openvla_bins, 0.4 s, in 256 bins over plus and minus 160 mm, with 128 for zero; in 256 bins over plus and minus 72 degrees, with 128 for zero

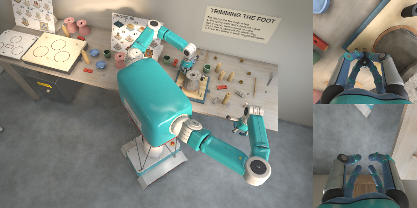R 468 150 1156, 0 52 86, 88 -41 24, 27, tips 0 -20 123, 21 0 123, 0 20 123, -20 0 123. L 217 -247 1516, 0 51 86, 96 26 -15, 14, tips 0 13 122, 13 0 123, 0 -14 122, -14 0 122. Base. Camera 1256, 0 -52 -86

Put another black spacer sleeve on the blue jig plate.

128 128 128 128 128 128 55 128 128 128 128 128 128 128 128 128 128 128 128 128 139 147 128 128 128 0 128 128 128 129 129 128 128 128 128 128 129 128 128 128 128
